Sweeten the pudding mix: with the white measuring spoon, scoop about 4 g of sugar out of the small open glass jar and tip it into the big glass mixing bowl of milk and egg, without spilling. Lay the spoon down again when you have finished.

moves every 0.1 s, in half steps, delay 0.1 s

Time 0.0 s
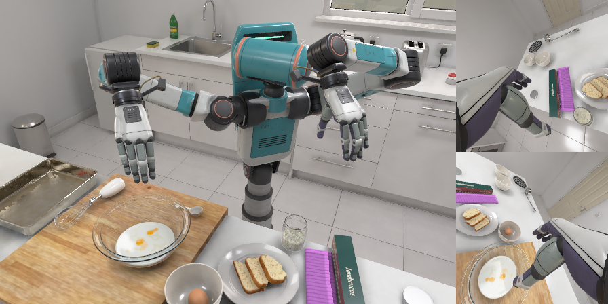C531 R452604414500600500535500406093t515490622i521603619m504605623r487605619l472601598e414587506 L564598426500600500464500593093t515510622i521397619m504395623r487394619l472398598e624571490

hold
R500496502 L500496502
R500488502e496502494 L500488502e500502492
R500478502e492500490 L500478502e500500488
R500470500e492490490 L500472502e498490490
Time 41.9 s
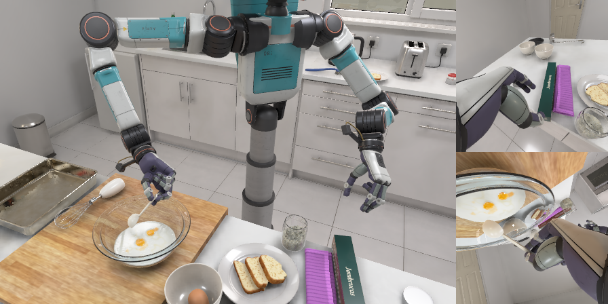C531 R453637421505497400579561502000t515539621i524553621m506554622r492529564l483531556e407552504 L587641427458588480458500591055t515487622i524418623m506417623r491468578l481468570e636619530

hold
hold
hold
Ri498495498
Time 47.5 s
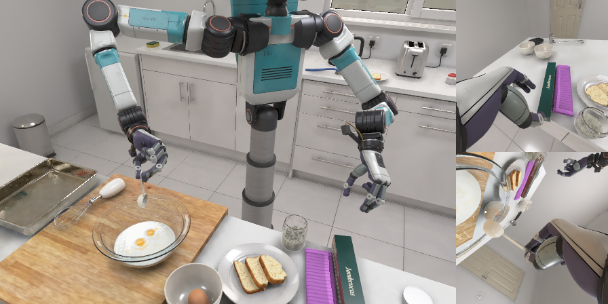C531 R447619423479519404598500478000t515540622i523554621m506554622r492529564l483531556e406544517 L587641427457588480458500591055t515487622i524418623m506417623r491468578l481468570e636620530

R508502528518526450500e498502520
R510506532518528450500e500504514
R510512536518528452500e500504512
R512516538518528452500 L502500502
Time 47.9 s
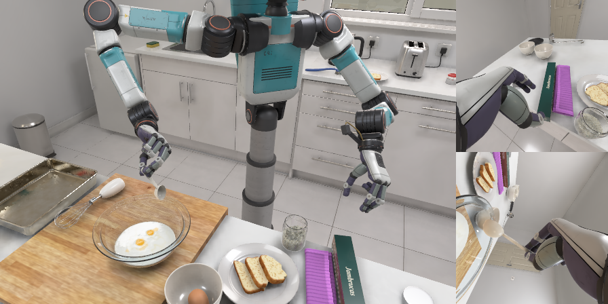C531 R449621430471542414585469456000t515540622i523554621m506554622r492529564l483531556e406545521 L587641427457588480458500591055t515487622i524418623m506417623r491468578l481468570e636620530

R510518538518530452500
R508522540518534454500
R506528540516536454500
R506538540514538456500e498516462
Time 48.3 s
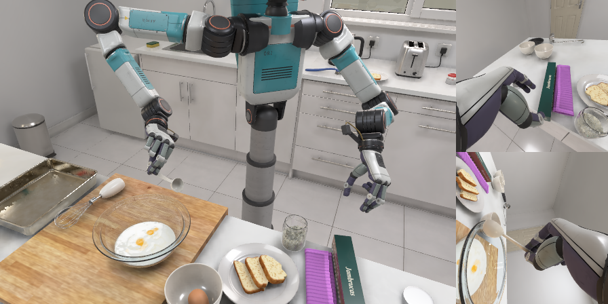C531 R450627439470564429555450433000t515540622i523553621m506554622r492529564l483531556e405547521 L587641427457588480458500591055t515487622i524418623m506417623r491468578l481468570e636620530

R504548542512540460500e500518426
R508556544512542460500e505530402
R510562546512544462500e515548392
R514568548512544462500e521564396
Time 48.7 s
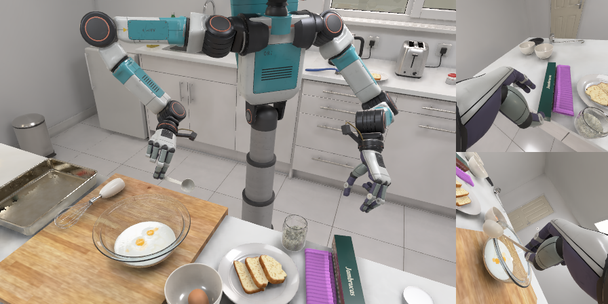C531 R452640450473579445514446417000t515540622i523553621m506554622r492529564l483531556e407554501 L587641427458588480458500591055t515487622i524418623m506417623r491468578l481468570e636620530

R518570550512544462500
R520574548512546464500t501509496m499494497
R522578544512544464500e536586442
R516572534510536470500
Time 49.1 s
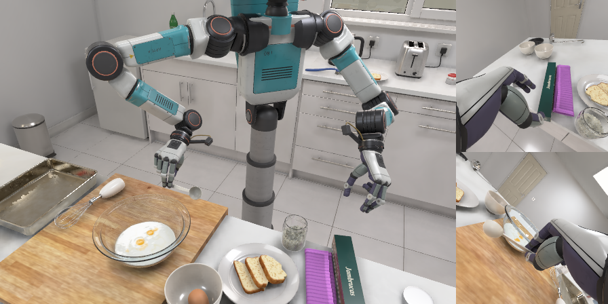C531 R456656460481589460472455415000t515540622i523553621m506554622r492529564l483531556e414571485 L587641427457588480458500591055t515487622i524418623m506417623r491468578l481468570e636620530

R506568526508528476500
R498556504502518484500 L500498500
R492546492502512490500
R490536490502508492500
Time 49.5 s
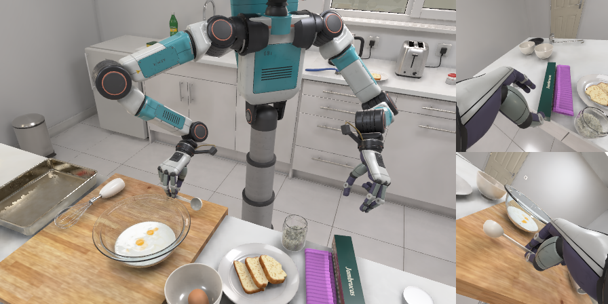C531 R457668463487593465454463420000t514539621i523553621m506553622r492529564l483531556e417579482 L587641427457588480458500591055t515487622i524418623m506417623r491468578l481468570e636620530

R490526494502504494500
R492514498500502498500
L500500500
hold
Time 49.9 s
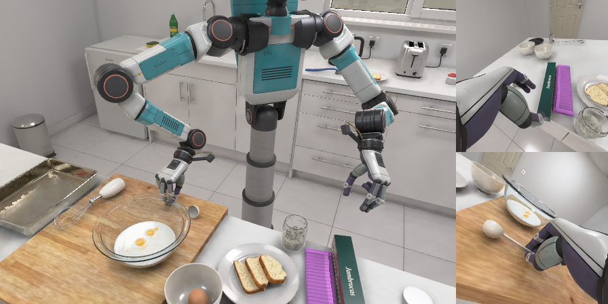C531 R455673462489593466450465421000t514539621i523553621m506553622r492529564l483531556e418581481 L587641427457588480458500591055t515487622i524418623m506417623r491468578l481468570e636620530

hold
hold
hold
R500498502
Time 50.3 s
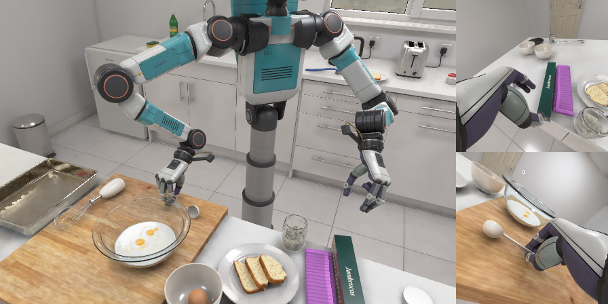C531 R455673462489593466450465421000t514539621i523553621m506553622r492529564l483531556e418581481 L587641427457588480458500591055t515487622i524418623m506417623r491468578l481468570e636620530

hold
hold
hold
hold
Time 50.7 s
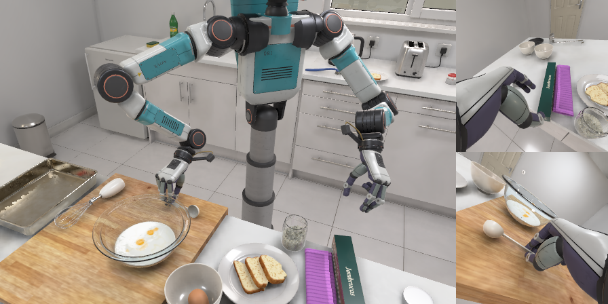C531 R455673462489593466450465421000t514539621i523553621m506553622r492529564l483531556e418581481 L587641427457588480458500591055t515487622i524418623m506417623r491468578l481468570e636620530

hold
Rt500506498i500498500m500497499r500500499
Rt500501500i500499500m500499500r500500499
Rt500499500i500501500m500501500r499500500
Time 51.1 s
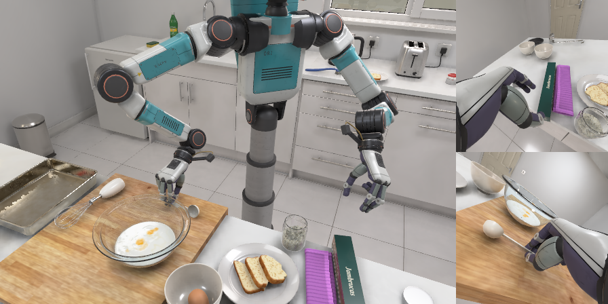C531 R455673462489593466450465421000t514539622i523553621m506554622r492529564l483531556e418581481 L587641427457588480458500591055t515487622i524418623m506417623r491468578l481468570e636620530

Rr499500500
Rt500499499i500501500m500501499r500500499
Ri500502501m500501500r500500499
Rt500496500i500504501m500504500
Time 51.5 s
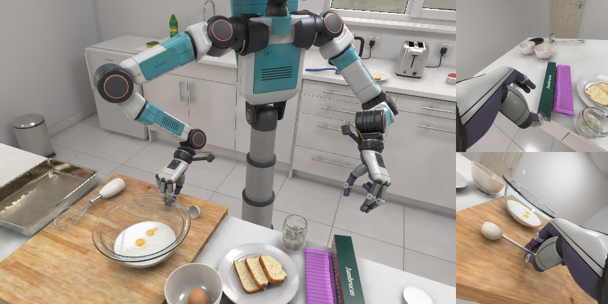C531 R455673462489593466450465421003t514537621i523555621m506555622r492529564l483531556e418581481 L587641428458588480458500591055t515487622i524418623m506417623r491468578l481468570e636620530

Rt501494501i500508502m500508501r500500504l499501504 L500500498
Ri500507501r500502510l500500505
Ri501505501l500500507
Rm500502500r499502508l500500510
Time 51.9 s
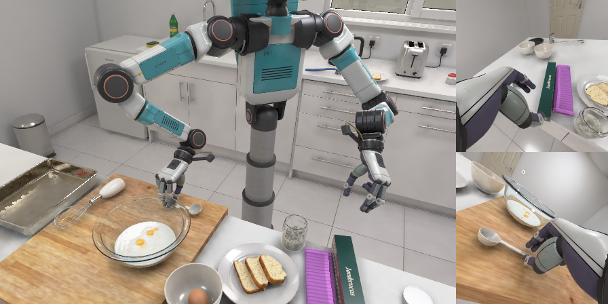C531 R455673462489593466450465421016t515532622i523563623m506563623r492530572l483531561e418581481 L587641427457588480458500591055t515487622i524418623m506417623r491468578l481468570e636620530

Rr499501505l500501509
hold
hold
R502490504t500498500i500502500m500502500
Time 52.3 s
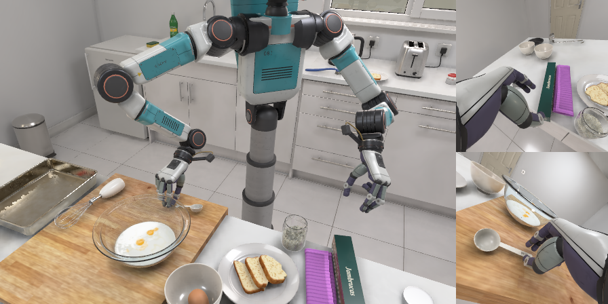C531 R455673462489593466450465421018t515531622i524563623m506564623r491531578l482532569e418581481 L587641427457588480458500591055t515487622i524418623m506417623r491468578l481468570e636620530

R504472508500496500500t500495500i500507500m500505500
R504458512500494500500t500491500i500511500m500509500
R504450516500494500500t500492500i500508500m500508500
R496446516500490500500t500501500i500498500m500499500
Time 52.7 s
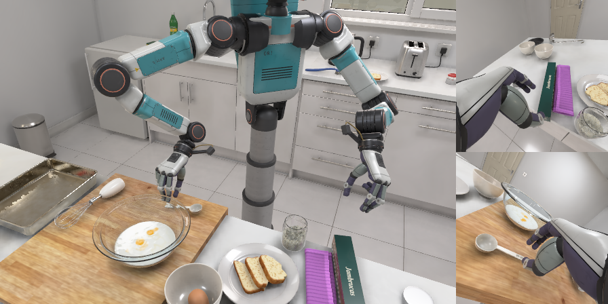C531 R456665464490593466453465419034t515523622i524573623m506572623r491531578l482532569e415575484 L587641427457588480458500591055t515487622i524418623m506417623r491468578l481468570e636620530

R478444512500486498500t500500499i500499500m500499500
R460444510500482498500t500497500i500503500m500503500
R444442508500480500500t500493500i500507500m500508500
R440446506500480500500t500494500m500506500
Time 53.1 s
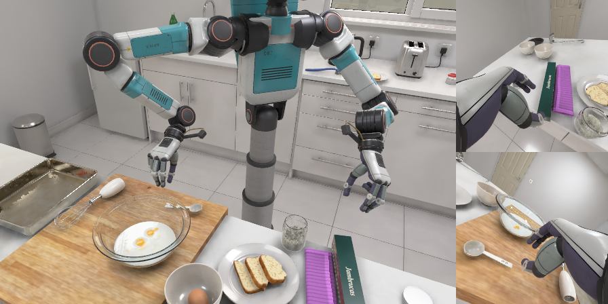C531 R448652466494593465463465414039t515521622i524575623m506575623r491531578l482532569e409554495 L587641427457588480458500591055t515487622i524418623m506417623r491468578l481468570e636620530

R448456504500482500500
R462470502500488500500
R482486502500494500500
R496496500
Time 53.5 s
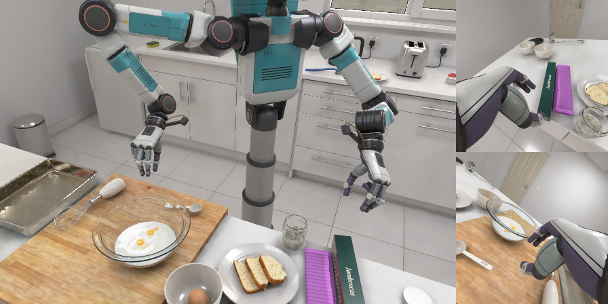C531 R440645467498594465472466410044t515518622i524577623m506577623r491531578l482532569e408539503 L587641428457588480458500591055t515487622i524418623m506417623r491468578l481468570e636620530

hold
hold
hold
R498500502
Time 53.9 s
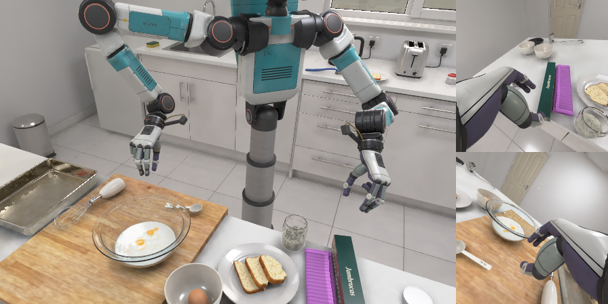C531 R439645468498594465472465410045t515518622i524577623m506577623r491531578l482532569e408539504 L587641428457588480458500591055t515487622i524418623m506417623r491468578l481468570e636620530

R500500498
R502500498
hold
R500498500
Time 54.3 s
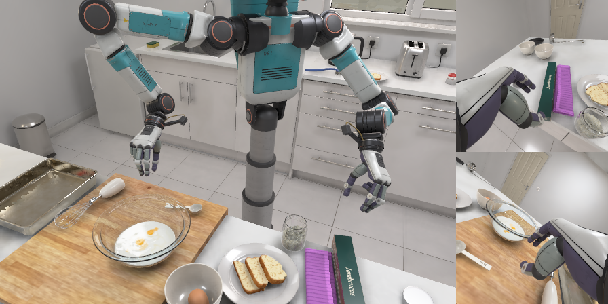C531 R440645467498594465472466410045t515518622i524577623m506577623r491531578l482532569e408539503 L587641427457588480458500591055t515487622i524418623m506417623r491468578l481468570e636620530

hold
R498500502 L498500500
hold
R500500502
